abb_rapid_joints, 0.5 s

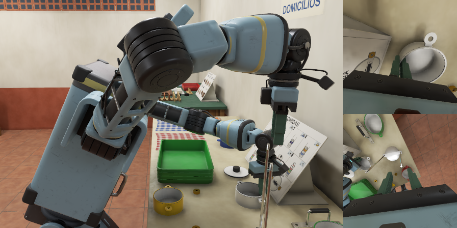R joints -1 137 38 92 131 -90 46, 480 -342 369, -1 1 -100, -30 -95 0, 40. L joints 98 -8 -71 43 63 -90 -34, 602 -30 31, 0 0 -100, -99 -14 0, 4. Torso joints 411. Base. Camera 189 -928 580, 7 97 -25, 100 -7 0
T_ROB_R: MoveAbsJ [-1.1,136.5,38.1,92.0,130.7,-89.9,45.6], vmax, fine, tool0;
T_ROB_R: g_MoveTo 40.2;
T_ROB_L: MoveAbsJ [97.9,-7.5,-71.5,43.3,62.7,-90.3,-34.3], vmax, fine, tool0;
T_ROB_L: g_MoveTo 4.2;
Set_torso [411.4];
Set_base [0.0,0.0,0.0];

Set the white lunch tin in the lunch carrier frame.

T_ROB_L: MoveAbsJ [100.4,-5.6,-69.4,49.1,63.8,-95.4,-31.5], vmax, fine, tool0;
T_ROB_L: g_MoveTo 0.0;
Set_base [-0.1,0.0,0.0];
